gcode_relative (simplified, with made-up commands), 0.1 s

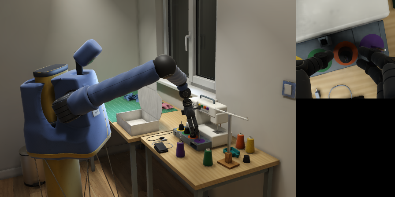R 707 243 103, 19 4 -98, 30 -95 2, 52, tips 0 -38 176, 15 37 178, -15 37 178. Camera 835 -1646 858, -21 94 -27, 98 21 -4

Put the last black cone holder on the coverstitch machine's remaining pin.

G91 G1 X0.3 Y-10.9 Z16.5 A0.4 B-1.0 C1.5 S55.7
